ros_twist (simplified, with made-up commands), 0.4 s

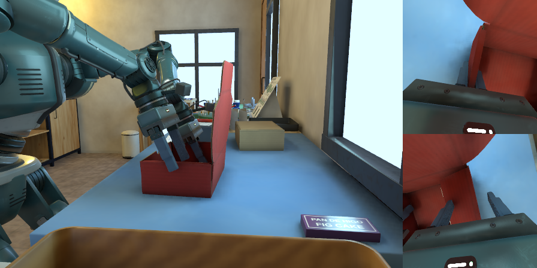R 512 -107 79, 41 -1 -91, -3 -100 0, 78. L 528 113 19, 44 1 -90, 0 -100 -1, 9. Base. Camera 690 -740 250, -19 97 -17, 98 19 -1

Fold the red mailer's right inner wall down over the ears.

right_twist: {linear: {x: 0.000, y: 0.003, z: -0.089}, angular: {x: 0.00, y: -0.01, z: 0.01}}
right_gripper: {position: 0.054}
left_twist: {linear: {x: 0.000, y: 0.000, z: 0.000}, angular: {x: 0.00, y: 0.00, z: 0.00}}
left_gripper: {position: 0.007}
cmd_vel: {linear: {x: 0.000, y: 0.000}, angular: {z: 0.000}}
